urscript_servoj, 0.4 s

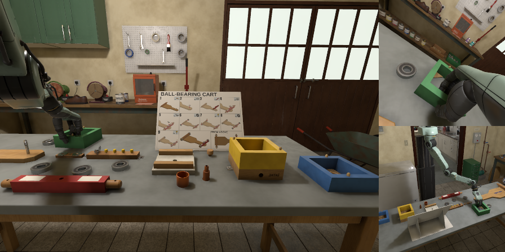R joints -29 33 54 -26 -60 47, 724 291 48, 1 1 -100, 98 -17 0, 30, tips 14 32 148, 28 81 150, 5 81 150, -13 48 79. Torso joints 772. Camera -98 -208 325, 96 -9 -26, -9 -100 1
servoj([-0.5131, 0.5837, 0.9449, -0.4553, -1.0421, 0.8231])
rq_move(189)
set_thumb([0.014, 0.032, 0.148])
set_index([0.028, 0.081, 0.150])
set_middle([0.005, 0.081, 0.150])
set_ring([-0.013, 0.048, 0.079])
set_torso([0.772])

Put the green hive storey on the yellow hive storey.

servoj([-0.5133, 0.5819, 0.9488, -0.4556, -1.0431, 0.8224])
rq_move(253)
set_thumb([0.016, 0.049, 0.147])
set_index([0.028, 0.068, 0.147])
set_middle([0.005, 0.067, 0.145])
